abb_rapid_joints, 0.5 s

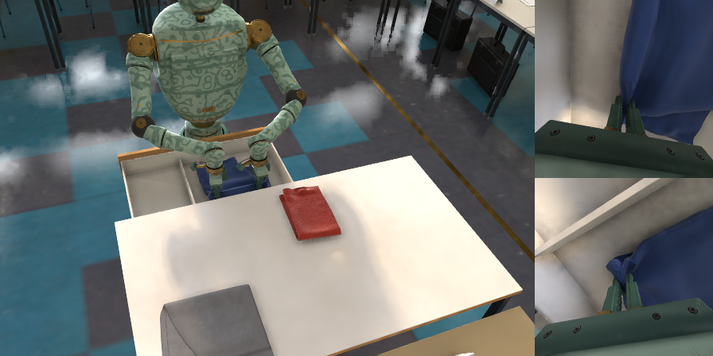R joints 63 15 -80 77 78 -93 -168, 510 -58 714, 11 1 -99, -97 21 -10, 9. L joints 59 24 -75 82 77 -94 -5, 510 120 711, 10 0 -99, -99 1 -10, 8. Torso joints 283. Base. Camera 1849 -353 2150, -67 25 -70, 32 95 4
T_ROB_R: MoveAbsJ [62.7,15.2,-80.1,76.8,78.0,-93.3,-168.0], vmax, fine, tool0;
T_ROB_R: g_MoveTo 8.7;
T_ROB_L: MoveAbsJ [59.0,23.7,-74.9,82.2,77.5,-94.4,-5.5], vmax, fine, tool0;
T_ROB_L: g_MoveTo 7.8;
Set_torso [283.3];
Set_base [0.0,0.0,0.0];

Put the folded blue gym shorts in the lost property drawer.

T_ROB_R: MoveAbsJ [62.7,12.9,-79.8,70.5,74.8,-89.0,-172.3], vmax, fine, tool0;
T_ROB_R: g_MoveTo 4.8;
T_ROB_L: MoveAbsJ [59.2,21.4,-74.5,76.4,74.0,-90.3,-9.8], vmax, fine, tool0;
T_ROB_L: g_MoveTo 5.0;
